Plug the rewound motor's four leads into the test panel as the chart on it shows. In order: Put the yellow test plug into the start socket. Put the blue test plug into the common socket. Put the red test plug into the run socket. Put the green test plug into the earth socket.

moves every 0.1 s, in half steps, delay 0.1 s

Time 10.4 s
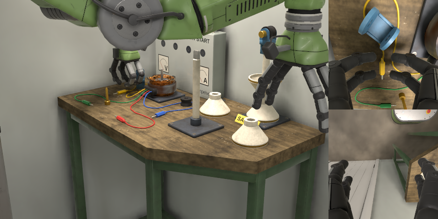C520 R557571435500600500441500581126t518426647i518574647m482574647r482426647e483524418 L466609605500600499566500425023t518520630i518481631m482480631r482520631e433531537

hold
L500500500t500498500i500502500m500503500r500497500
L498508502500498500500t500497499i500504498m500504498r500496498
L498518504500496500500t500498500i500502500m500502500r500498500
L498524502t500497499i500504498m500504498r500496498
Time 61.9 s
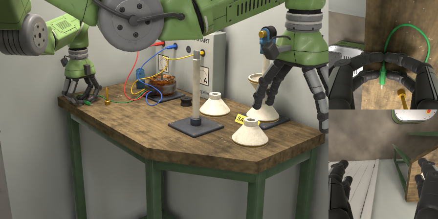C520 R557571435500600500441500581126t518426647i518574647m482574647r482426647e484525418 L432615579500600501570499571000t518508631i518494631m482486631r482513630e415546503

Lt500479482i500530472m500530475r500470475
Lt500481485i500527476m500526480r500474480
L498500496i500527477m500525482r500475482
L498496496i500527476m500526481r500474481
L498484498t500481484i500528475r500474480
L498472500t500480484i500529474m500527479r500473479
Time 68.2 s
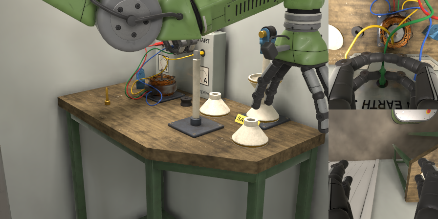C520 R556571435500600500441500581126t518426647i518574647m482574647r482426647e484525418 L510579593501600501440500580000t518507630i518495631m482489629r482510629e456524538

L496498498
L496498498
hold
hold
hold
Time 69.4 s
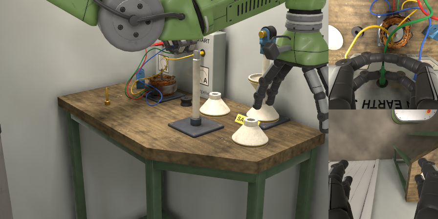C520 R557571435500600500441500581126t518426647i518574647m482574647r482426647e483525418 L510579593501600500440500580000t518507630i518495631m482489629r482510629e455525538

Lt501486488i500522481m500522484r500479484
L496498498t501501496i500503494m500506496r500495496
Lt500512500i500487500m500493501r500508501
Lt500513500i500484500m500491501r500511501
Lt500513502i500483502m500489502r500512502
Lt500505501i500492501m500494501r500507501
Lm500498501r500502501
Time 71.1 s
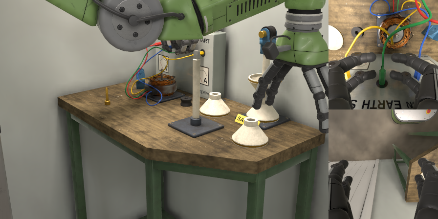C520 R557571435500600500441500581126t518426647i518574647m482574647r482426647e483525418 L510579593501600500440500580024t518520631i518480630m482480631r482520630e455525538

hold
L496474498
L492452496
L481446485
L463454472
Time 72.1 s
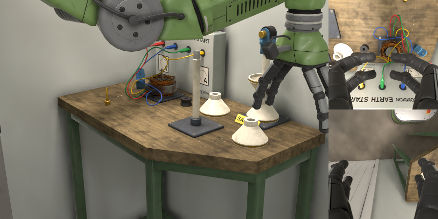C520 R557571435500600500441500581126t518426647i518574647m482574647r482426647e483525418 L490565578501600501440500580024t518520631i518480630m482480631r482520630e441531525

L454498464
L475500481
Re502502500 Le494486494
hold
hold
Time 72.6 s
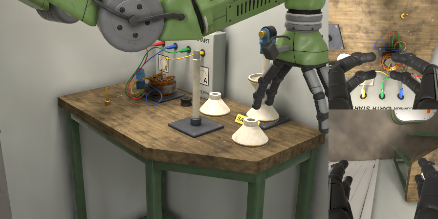C520 R557571436500600500441500581126t518426647i518574647m482574647r482426647e484525418 L484565573500600500440500580024t518520631i518480630m482480631r482520630e435529519

hold
L496498498
hold
hold
hold
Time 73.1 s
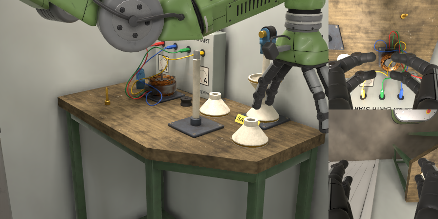C520 R557571435500600500441500581126t518426647i518574647m482574647r482426647e483525418 L484565573500600500440500580024t518520631i518480630m482480631r482520630e435529519

hold
hold
hold
hold
hold
hold
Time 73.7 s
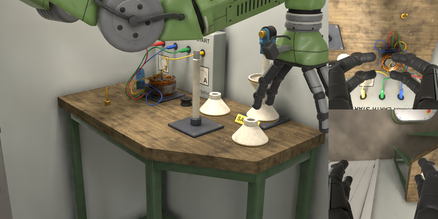C520 R557571435500600500441500581126t518426647i518574647m482574647r482426647e483525418 L484565573500600500440500580024t518520631i518480630m482480631r482520630e435529519

hold
hold
hold
hold
hold
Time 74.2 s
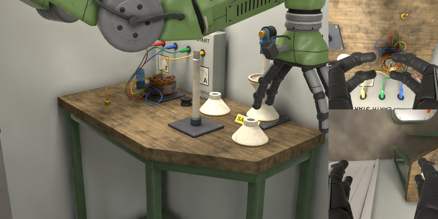C520 R557571435500600500441500581126t518426647i518574647m482574647r482426647e483525418 L484565573500600500440500580024t518520631i518480630m482480631r482520630e435529519

done
